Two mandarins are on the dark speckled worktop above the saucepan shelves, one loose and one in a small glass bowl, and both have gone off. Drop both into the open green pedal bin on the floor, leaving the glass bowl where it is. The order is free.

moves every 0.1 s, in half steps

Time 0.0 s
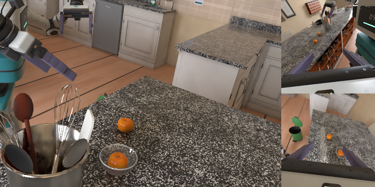C526 R450582435558567547573481435128e345573413 L430589578519549415402513485128e374610665

R500500500500500500460
R509508509500504502460
R523518521501512506460
R541530537499520510464
R554540550499524512500
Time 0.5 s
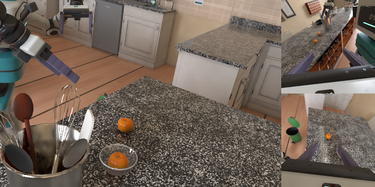C526 R455586439559569542569484429088e347570413 L430589578519549415402513485128e374610665

R561548557502528514500
R566552561502532514500
R568554564500534514500e583478490
R568556564500532514500e602496490
R568560560502532514500
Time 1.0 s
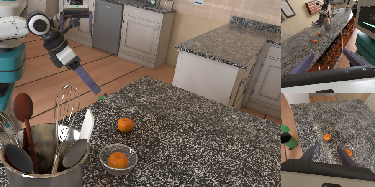C526 R475602457558578523545493411082e366564410 L430589578519549415402513485128e374610665

R565564557502534514500
R563566553502536514500
R560568547502536514500
R553568538501532512500
R544568531501528510500
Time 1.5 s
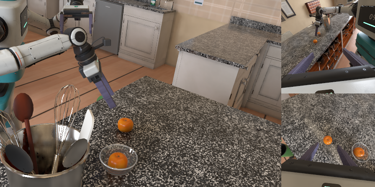C526 R490620470551585508516499401082e399579415 L430589578519549415402513485128e374610665

R535562522501522506500
R526550513500514502500
R515532504
R506512501500502500500
R502502500500500500500
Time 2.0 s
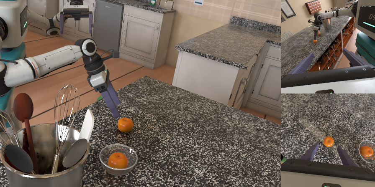C526 R495630472550587503507500400082e408587420 L430589578519549415402513485128e374610665

hold
hold
R506510499
R518530500
R530546500
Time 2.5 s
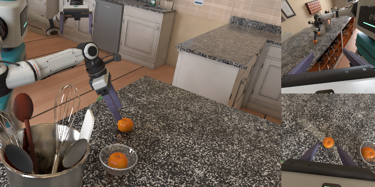C526 R498634472550587504507500400082e409588420 L430589578519549415402513485128e374610665

R534554500
R532552500
R526546501
R520538502
R516528500
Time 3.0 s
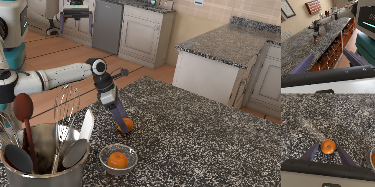C526 R505646473550587504507500400082e412593424 L430589578519549415402513485128e374610665

R510516501
hold
hold
R500500500500500500497
R500500500
hold
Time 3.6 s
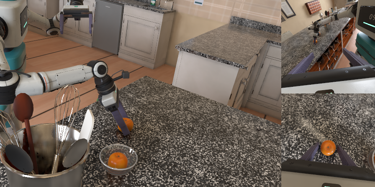C526 R506648472550587504507500400079e413594425 L430589578519549415402513485128e374610665

R500498500500500500497
hold
R500500500500500500497
hold
R500500500500500500497
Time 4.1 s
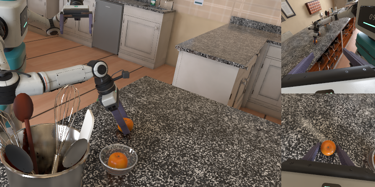C526 R506648472550587504507500400073e413594425 L430589578519549415402513485128e374610665

hold
R500500500500500500497
hold
R500500500500500500497
hold
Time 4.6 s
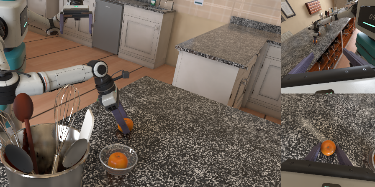C526 R506648472550587504507500400064e413594425 L430589578519549415402513485128e374610665

R500500500500500500497
hold
R500500500500500500497
hold
R500500500500500500497
R500500500500500500497
R500500500500500500497
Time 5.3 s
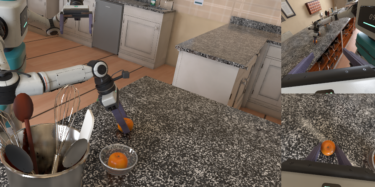C526 R506648472550587504507500400059e413594425 L430589578519549415402513485128e374610665

R500496500500500500497
R500478502
R499456506500500500497
R492438519
R488432534e519484510
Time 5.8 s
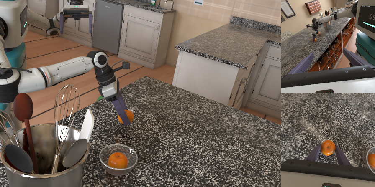C526 R505637475550587504507500400058e414593425 L430589578519549415402513485128e374610665

R485446546500500500497
R484466550
R490484531
hold
hold
hold
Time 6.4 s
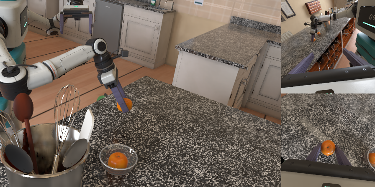C526 R503631483550587504507500400058e419592428 L430589578519549415402513485128e374610665

R485496526506500503500 L517510494498502498497
R468492554513498507500 L539522485495506495500
R455490578519498508500 L560534479495510493500
R448490589521498510500 L573540473495512491497
R443488595524496511500 L581544466493512491500
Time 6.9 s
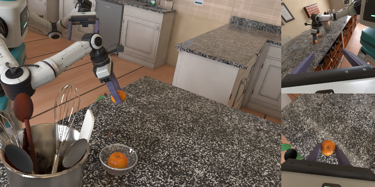C526 R494629498545588515508513401058e421593431 L442595574515545412402517492122e381614659

R443486597524494513500 L584548464493512489497
R443486595524494513500 L586550460492512487500
R445488595524496511500 L583550454492510487497
R450488587521496510500 L576550445492510487500
R456488574517496508500 L565550434492510487497
